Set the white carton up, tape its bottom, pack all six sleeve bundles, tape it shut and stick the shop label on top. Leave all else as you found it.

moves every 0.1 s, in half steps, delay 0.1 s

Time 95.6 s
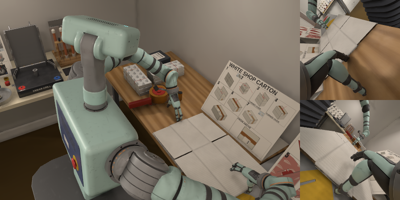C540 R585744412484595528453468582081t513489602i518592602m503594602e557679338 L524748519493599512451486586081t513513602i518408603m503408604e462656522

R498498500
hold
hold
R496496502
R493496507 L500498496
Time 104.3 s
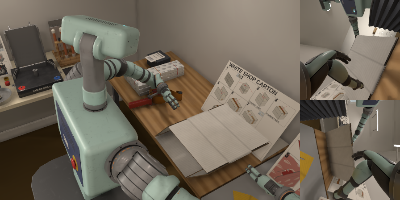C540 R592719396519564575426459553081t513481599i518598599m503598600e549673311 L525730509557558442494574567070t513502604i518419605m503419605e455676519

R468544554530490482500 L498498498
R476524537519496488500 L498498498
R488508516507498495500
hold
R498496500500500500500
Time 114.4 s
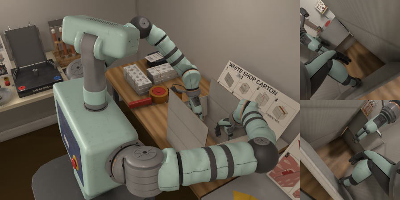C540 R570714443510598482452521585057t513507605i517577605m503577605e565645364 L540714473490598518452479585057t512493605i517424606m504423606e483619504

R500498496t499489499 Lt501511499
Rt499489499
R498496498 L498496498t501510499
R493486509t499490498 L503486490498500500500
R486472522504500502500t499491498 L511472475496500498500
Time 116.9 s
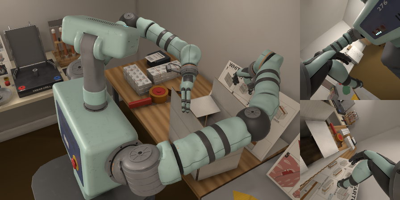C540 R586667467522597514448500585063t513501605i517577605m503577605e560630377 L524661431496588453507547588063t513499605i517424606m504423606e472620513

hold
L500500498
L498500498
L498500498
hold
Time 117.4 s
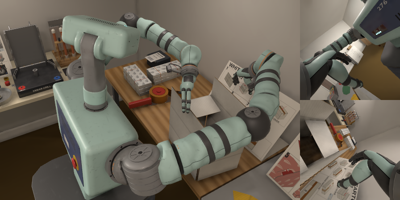C540 R586667468522597514448500585063t513501605i517577605m503577605e560630377 L524662431496588453507547588063t513499605i517424606m504423606e472620513

hold
R499510494500504500500t500502500i500497500m500497500 L496510502500504500500
R499526490500508500500t500504500i500496500m500496500 L493526507500508500500
R500542486500512500500 L491542511500512500500
R498548482500514500500t500503500i500497500m500499500 L494552517500512500500
R488538479500510500500t500515499i500489500m500495499 L511542521500508500500
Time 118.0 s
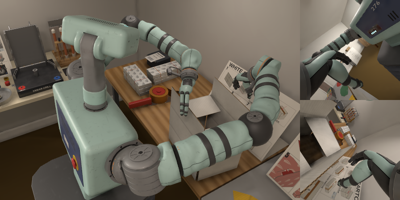C540 R586673466523597512453500588057t513504605i517573605m503573605e561632374 L523668433494588453512547587063t513499605i517424606m504423606e473624514

R473520477t500502500i500498500m500499500 L529524525502504500500e523512487
R461508474t500498500i501502500 L544512529502498500500
R453502473498496500500 L552508530502494500500t499499500
R448504472496494500500i501504500m500501500 L554516532500492500500
R448510470496492500500t500499500i501503500 L550526534500492500500t497502499
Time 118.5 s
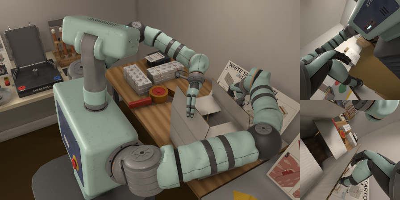C540 R578679459524596511456501590053t513507605i517571605m503572605e564632363 L533676441493588454513547587059t516495605i517424606m504423606e479630511

R448520468498490498500e503494471 L545536537502490498500t495505499
R452530467496490498500 L534544536502490498500t494509499
R460542466496490500500 L524550533500492498500t493512499
R470550467496490500500i503498500 L516552532500492498500t493514499
R481544474496490500500i503496501 L509542521502492500500t494516498
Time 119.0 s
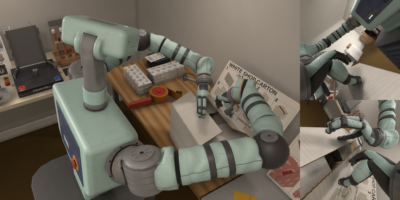C540 R567686452525596511450503587056t513506605i515576605m503572605e565632356 L543685450496588453506547588054t515489605i517424606m504423606e482637509

R490536481496492500500i503495501 L503526512t495515498
R495520491i503495501 L499514506
R498508496i503495500 Lt498510499
Ri503495500 Lt500509499
hold
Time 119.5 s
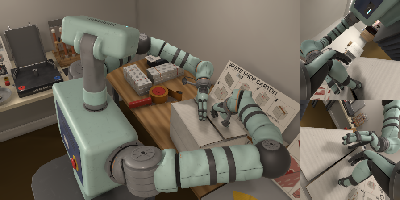C540 R564693448524596511446504584054t513506605i518573605m503572605e565635354 L544691453498589454503546589063t509499604i517424606m504423606e482641510

R500502498 Lt502509498
R497502492500492502500i501497500
R496502482504482504500 Lt503509498
R492502467507472505500i500498500
R490504453507462505500 Lt503509499
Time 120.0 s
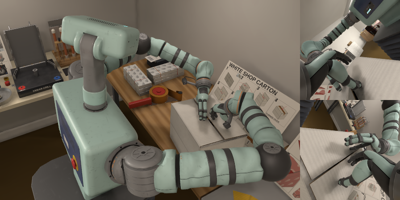C540 R564694445521597515438501579053t513506605i519571605m503572605e565638349 L545692453498589454503546589062t510498604i517424606m504423606e482641510

R490502447504458504500i500499500 Lt504509499
R492500449500462502500 Lt504508499
R496506462498474502500i499502500 Lt505507499
R498508480500484500500 Lt505506499
R499510490t504499500 Lt505505499
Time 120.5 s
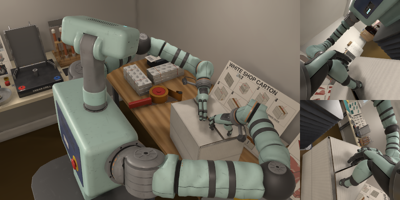C540 R561695433513596523417497556052t510507605i519571605m503572605e565641341 L545692453498589454503546589063t512499604i517424606m504423606e482641510

R500510496t505498500i499501500
R500506500498500502500 Lt504506499
Rt506498500 Lt503506499
Rt505498500i500501500
Rt505498500
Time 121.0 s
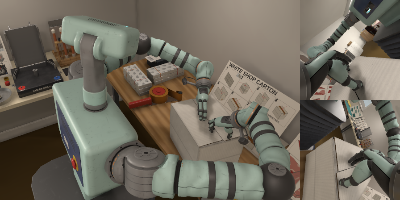C540 R561696432512597523416497555053t512506604i518572605m503572605e565642341 L545692453498589454503546589063t513499603i517424606m504423606e482641510

Rt505498500 Lt502507499i500499500
Rt505498500 L493488505500498498500t500512500i500504500m500505500
Ri500501500 L487470514502496496500t500506502
Rt505498500 L470458538507490487500t499500502m500505500
L448458569514484478500t499493501i500504500m500505500
L432464591519482472500t499492500i501504500
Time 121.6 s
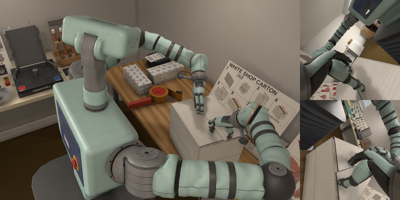C540 R562696432512597523416497554054t513506604i518572605m503572605e565642342 L541686460507590458501542591066t513506605i517427606m504428606e476636514

L425470601523480469500t500490500
Rt503500501 L424474604523478469500t500491500i500502500
Rt502501501 L424476604523478469500t500499500
Rt501502501i501502500 L427492601523478469500t500491500i499508499m500504499e368484507
L433514594521480471500t500500499i500501500m500500499e387494497
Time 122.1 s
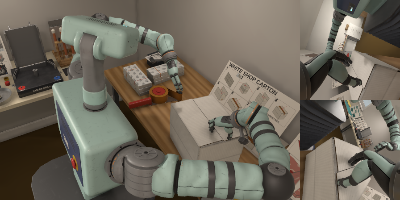C540 R561696432512597523416497555056t515504605i517572605m503572605e565642341 L522679489541589482491524597051t513495605i518431606m504431606e438626526

Rt499502500i501500500 L438542588519482474500t500498500i500499500
Rt498509500i500495500m500497500 L443570579517482476500t500499499i500498500m500499500
Rt499517499i500490500m500494499 L446586575518484478500i500498500m500499501
Rt500522498i500486499m500493499 L448590575518484478500t500498500
Rt501516498i500491499m500497499 L448590575518482478500t500499500
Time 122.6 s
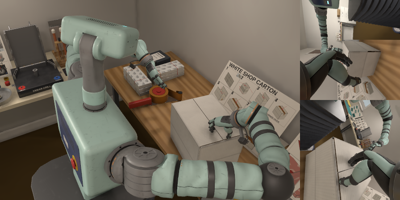C540 R561696433512597523416497555041t512514605i517566605m503567605e565642341 L505699515565576507477510597047t513491604i517432605m504431606e411630525

Rt501506499i500498500m500501500 L446590575518482478500
Rt500499500i500504501m500503501 L446590575517484476500
Rt500494501i500506501m500503501 L446590575519484476500
Rt500492501i501507501m500503501 L455578564518484480500
Rt500492501i501507500 L465558548512488484500
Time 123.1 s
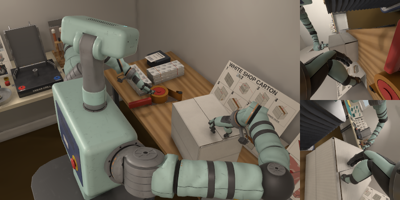C540 R561696433512597523416497555038t512517604i517565605m503570605e565642341 L491723537576558529464501593046t513490604i517432605m504431606e407641525

Rt500492500m500502500 L481532526507492489500
Ri500505500 L495510507504496496500
Rt501494500
hold
Rt500496500m500501500
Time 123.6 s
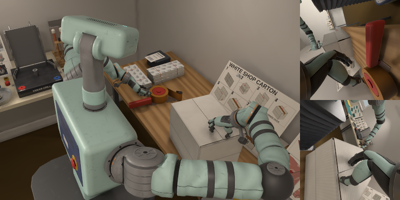C540 R561696433512597523416497555047t513512604i517571605m503571605e565642342 L489728540578553533461500592046t513490604i517432605m504431606e407645526

Rt500496500i501501500
hold
L502496496
hold
hold
L500500498t500499500m500501499
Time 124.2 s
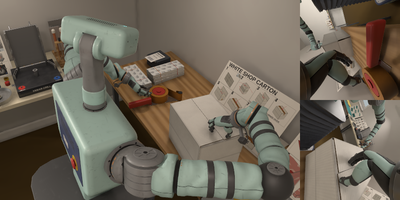C540 R561696433512597523416497555048t512510604i517571605m503572605e565642342 L489728540578553533461500592046t513490604i517432605m504431606e407645526

L500520498i500502500m500503499
L502544498t500489499i500507499m500504499
L502562496t500498500i500502500m500502500e529546507
L500568496t500494500i500504500m500502500e527550503
L500550498t501481496i500513498m500507499
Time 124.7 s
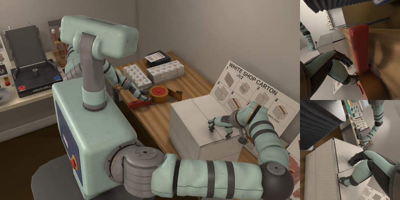C540 R561696433512597523416497555049t512510604i517571605m503572605e565642342 L489739540578553533461500592037t513485604i517436605m504434605e411652527

L500528496t500497500i500502500m500501500
L500508496t500504500i500498500m500500501
L500500498t500511502i500493501
Lt500507501
Lt500503500
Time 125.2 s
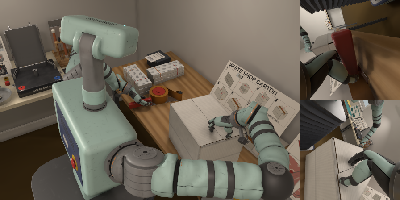C540 R561696433512597523416497555049t512510604i517571605m503572605e565642342 L489745540578553533461500592037t513485605i517436605m504436606e413659527

Lt500496500i500503500m500503500
Lt500494500i500505500m500506500
hold
Lt500495500i500505500m500506500
Lt500496500i500505500m500506500
Lt500496500i500505500m500506500
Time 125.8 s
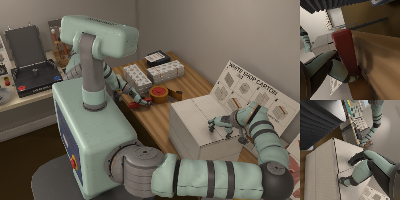C540 R561696433512597523416497555049t512510604i517571605m503572605e565642342 L489745540578553533461500592025t513480605i517441605m504442606e413659527

Lt500496500i500505500m500500499
Lt500501500i500505500
Lt501488497i500507498m500506498
Lt502476491i500515494m500511497
Lt504466484i499521490m500514495
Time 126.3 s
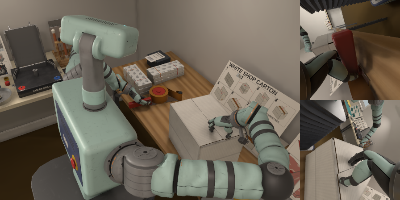C540 R561696433512597523416497555049t512510604i517571605m503572605e565642342 L489745540578553533461500592019t513477605i517446606m504445605e413659527

Lm500512495
Lt504467484i500521491m500513495
hold
hold
L500480498
